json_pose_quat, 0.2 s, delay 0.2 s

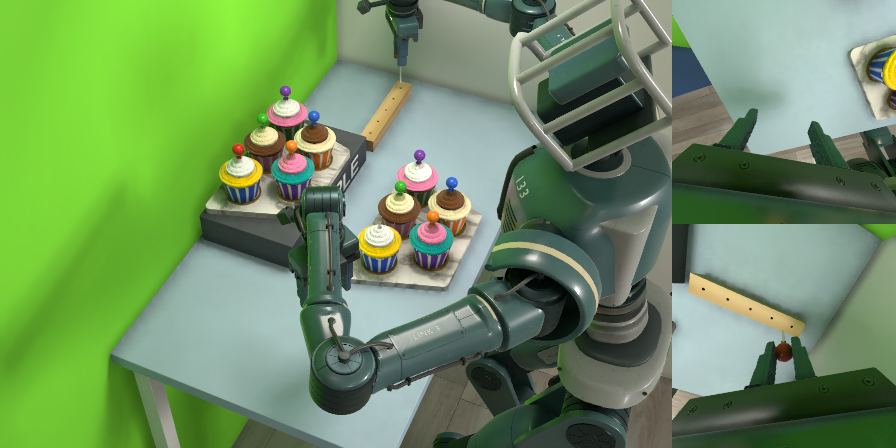R 551 -513 133, 0 1 -100, 60 -80 -1, 22. L 393 215 166, 0 1 -100, -51 -86 0, 71. Base. Camera -69 1121 1381, 30 -63 -72, -91 -42 -2
{"right": {"position": [0.551, -0.513, 0.133], "rotation": [0.004, -0.949, -0.317, 0.000], "gripper": 0.022}, "left": {"position": [0.393, 0.215, 0.166], "rotation": [0.002, -0.965, 0.264, 0.002], "gripper": 0.071}, "base": [0.000, 0.000, 0.000]}

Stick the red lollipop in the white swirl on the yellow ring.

{"right": {"position": [0.522, -0.431, 0.168], "rotation": [0.002, -0.951, -0.310, 0.000], "gripper": 0.019}}
